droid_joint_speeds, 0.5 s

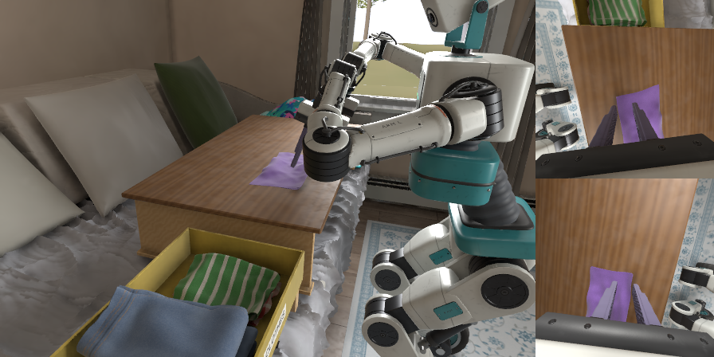R joints 110 39 -103 126 -96 79 -4, 421 -124 821, 31 1 -95, -95 -2 -31, 35. L joints 73 35 -64 127 69 -110 172, 416 129 822, 31 1 -95, 95 2 31, 35. Torso joints 203. Base. Camera 193 1060 1184, 30 -87 -39, -94 -33 2

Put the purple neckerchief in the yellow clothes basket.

[0.11, 0.34, 0.04, 0.02, 0.22, 0.10, -0.35, 0.67, 0.31, -0.03, -0.23, -0.25, 0.26, 0.26, -0.68, 0.68, -0.002, 0.000, 0.000, 0.000]
